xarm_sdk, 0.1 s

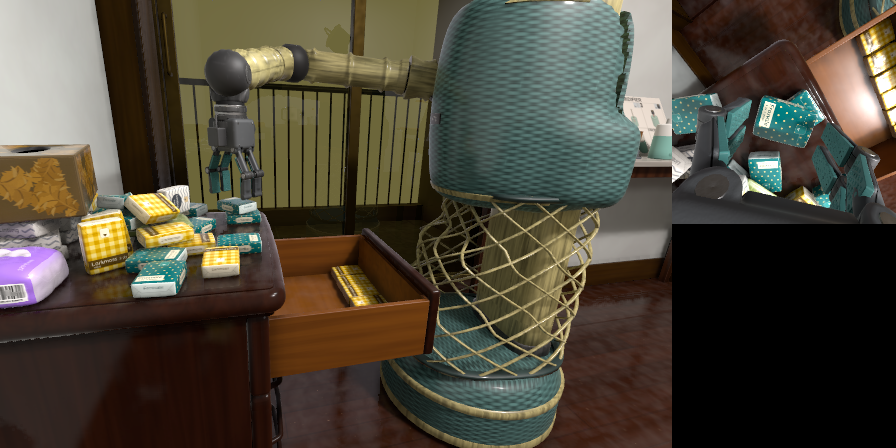R 707 179 721, 0 -1 -100, -78 63 0, 83. Base. Camera 580 924 872, -12 -95 -29, -99 12 3
arm.set_servo_cartesian([707.1, 179.0, 721.5, -179.9, -0.3, -129.0])
arm.set_gripper_position(632)
base.move(0.0, 0.0, 0.0)

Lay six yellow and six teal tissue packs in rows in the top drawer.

arm.set_servo_cartesian([706.3, 178.5, 702.2, -179.6, 0.0, -129.5])
